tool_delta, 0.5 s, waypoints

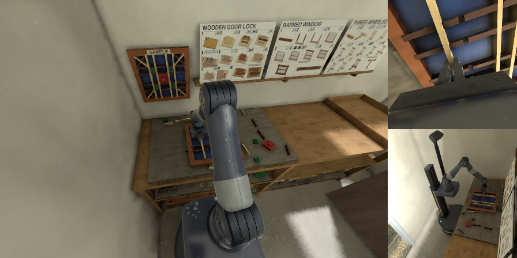R 47 704 542, 13 99 3, 98 -13 16, 9. Base. Head -8 48. Camera 769, 0 74 67, 100 0 0

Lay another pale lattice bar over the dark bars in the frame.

R499499507509500500491
